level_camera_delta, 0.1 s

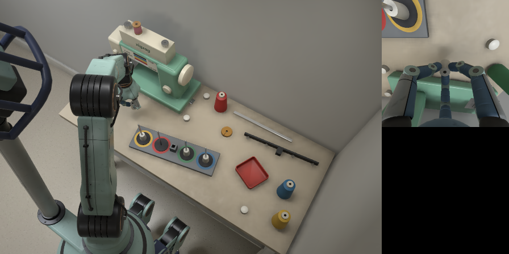R -267 1152 699, 1 100 0, -62 1 78, 15, tips 0 -17 145, 13 8 144, -13 8 144. Base. Camera 1230, -3 89 46, 100 3 0

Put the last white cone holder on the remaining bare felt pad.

R522461471500500500485t500513493i484490490m516490490 B500500500
